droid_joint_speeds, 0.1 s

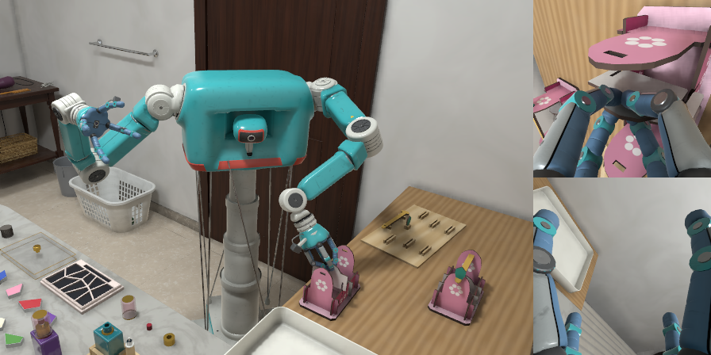R joints -3 44 52 132 -80 67 -126, 359 -413 482, 83 56 -7, 55 -76 35, 126, tips 0 -73 123, 72 0 123, 0 72 123, -72 0 123. L joints 82 21 -101 82 -125 84 -6, 527 136 119, 45 42 -79, 4 -89 -46, 2, tips 0 7 122, 8 0 123, 0 -8 123, -8 0 122. Torso joints 545. Base. Camera 1455 -329 853, -87 25 -42, 26 97 4

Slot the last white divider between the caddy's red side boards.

[0.00, 0.00, -0.01, -0.02, 0.00, 0.00, -0.02, 0.00, 0.000, 0.000, 0.000, 0.000, 0.000, 0.000, 0.000, 0.000, 0.000, 0.000, 0.000, 0.000, -0.10, -0.11, -0.05, -0.20, -0.05, -0.08, -0.03, 1.00, 0.000, 0.000, 0.000, 0.000, 0.000, 0.000, 0.000, -0.009, 0.001, 0.000, 0.000, 0.000, 0.000, 0.000, 0.000, 0.00]
